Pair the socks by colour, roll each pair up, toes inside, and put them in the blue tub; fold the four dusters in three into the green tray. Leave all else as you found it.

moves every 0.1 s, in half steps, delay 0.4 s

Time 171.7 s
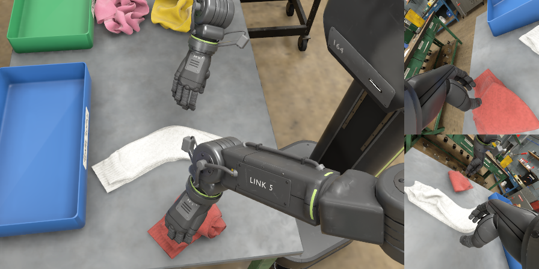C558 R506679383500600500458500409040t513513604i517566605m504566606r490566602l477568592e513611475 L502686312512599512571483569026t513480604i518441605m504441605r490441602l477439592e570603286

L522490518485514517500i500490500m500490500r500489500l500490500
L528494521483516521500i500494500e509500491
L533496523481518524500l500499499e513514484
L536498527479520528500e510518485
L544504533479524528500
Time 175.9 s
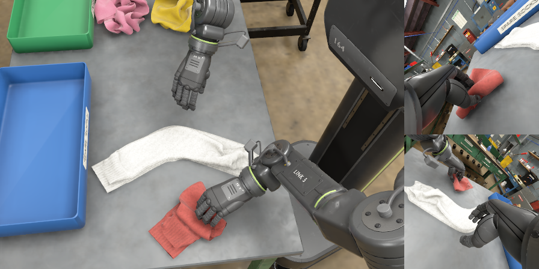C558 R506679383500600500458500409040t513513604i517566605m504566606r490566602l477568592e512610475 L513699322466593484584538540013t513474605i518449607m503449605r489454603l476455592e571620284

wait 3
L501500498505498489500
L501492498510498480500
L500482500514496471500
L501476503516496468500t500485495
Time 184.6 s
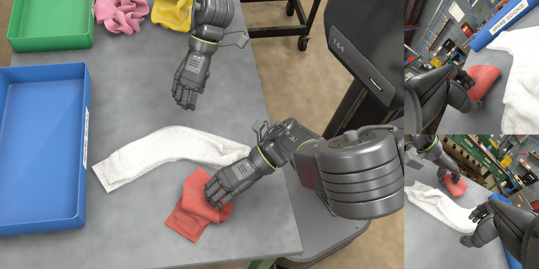C558 R506679383500600500458500409040t513513604i517566605m504566606r490566602l477568592e512611475 L520699333472595486584531544036t513485604i518437605m503436605r489436602l477434592e558608301

L499502497t500497500i500504500m500505500r500506500l500505500
L499504497t500496500i500504500r500507499l500505500
L499504497501500498500t500496500i500505500m500505500r500507499l500505500e503510495
L501506498t500496500i500505500m500505500r501507499l500505500e504512493
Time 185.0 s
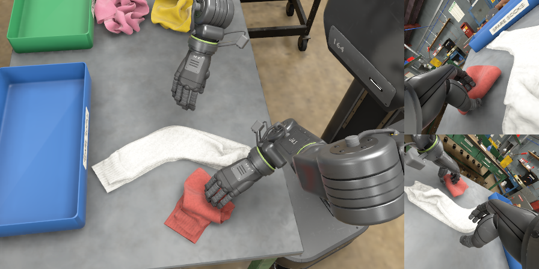C558 R506679383500600500458500409040t513513604i517566605m504566606r490566602l477568592e513611475 L520699332472595486584531544027t513480604i518441605m503441605r489443603l477440592e559609299

L501506498t500495500i500505500m500505500r501506500l500505500
Lt500495500i500506500m500505500r500506500l500505500
L499508497t500494500i500507500m500501500r500507499l500505500e503514495
Lt500494499i500508499r500508499l500505500e504516493
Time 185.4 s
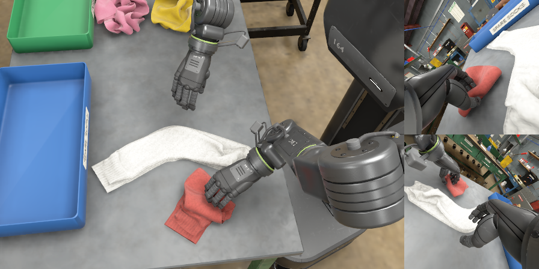C558 R506679383500600500458500409040t513513604i517566605m504566606r490566602l477568592e512611475 L519699332472595486584531544019t513477605i518445606m503446605r489450602l477448592e560609298

L500510496t500493500i500504499r501505499l500505500
Lt500492499r501502499l501505500
Lt500494498i499507498m500502499l501499500
Lt501489496i499510497m500504499r501503498l501498500
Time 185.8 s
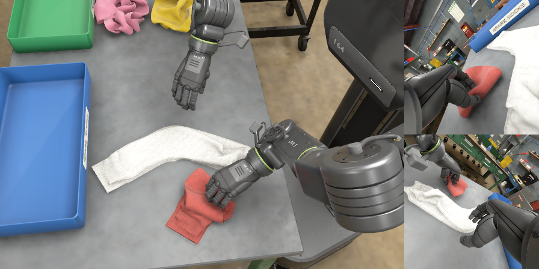C558 R506679383500600500458500409040t513513604i517566605m504566606r490566602l477568592e512611475 L518699332472595485584531544013t513474605i518448607m503448606r489454603l476454592e560610297

Lt501485495i499512497m500505499r501504498
Li499512497
hold
Lr500503499
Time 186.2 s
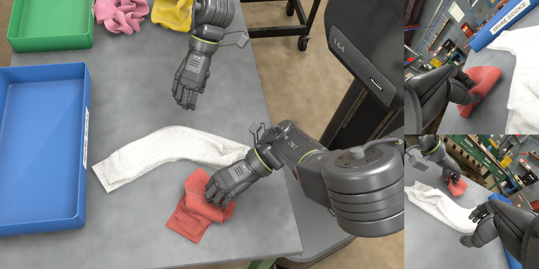C558 R506679383500600500458500409040t513513604i517566605m504566606r490566602l477568592e512611475 L518699332472595485584531544011t512472605i518449606m503448605r489454603l477458592e560611297

Li499512496l500501500
Lt501485495
hold
hold
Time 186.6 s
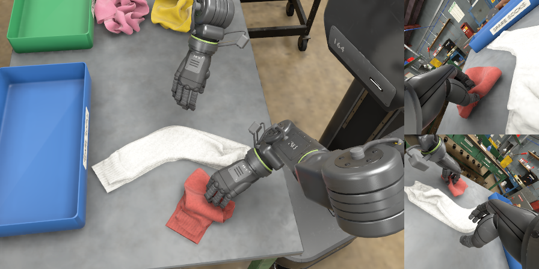C558 R506679383500600500458500409040t513513604i517566605m504566606r490566602l477568592e512611475 L518699332472595486584531544008t512471605i517450607m503450605r489455603l477457592e560611297

L501502498504500491500e510506485
L499494497509498482500e520496470
L498486495513496473500
L496478496517494470500m500504499
L495472497518492469500
L492468498520488470500
L488468501521482470500
